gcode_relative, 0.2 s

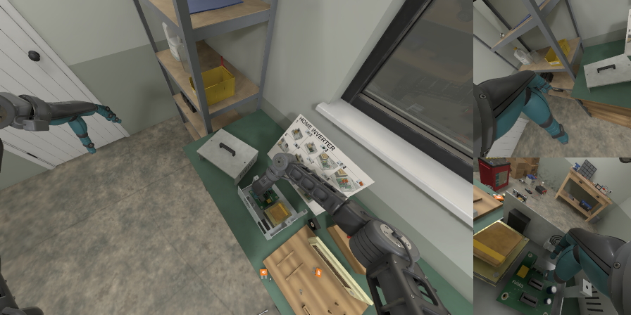R 486 -53 84, 1 -4 -100, -69 73 -3, 17, tips 15 24 124, 15 69 125, 7 44 74, -10 41 66. L 446 458 462, 0 0 -100, -100 0 0, 96, tips 15 12 123, 21 -106 124, 4 -106 125, -13 -107 122. Base. Head 11 59. Camera 227 13 827, 51 10 -86, 20 -98 0

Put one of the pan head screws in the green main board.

T1 G91 G1 X-0.9 Y0.1 Z3.7 A0.0 B0.0 C0.0 S16.6
